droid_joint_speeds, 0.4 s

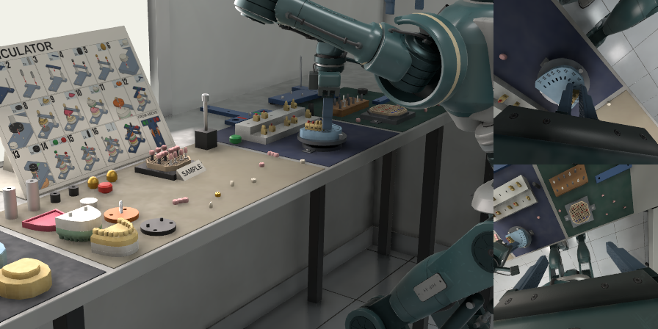R joints 143 39 -103 109 -45 97 -111, 325 -135 291, 0 0 -100, 0 -100 0, 110. L joints 124 44 -120 135 -77 71 -58, 313 158 62, 1 1 -100, -64 77 0, 13. Torso joints 273. Base. Camera -822 1534 553, 67 -67 -31, -70 -71 0

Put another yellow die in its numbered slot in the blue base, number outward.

[0.00, 0.00, 0.00, 0.00, 0.00, 0.00, 0.00, 0.00, -0.03, -0.01, -0.02, 0.00, -0.04, -0.02, 0.01, 0.93, 0.000, 0.000, 0.000, 0.000]
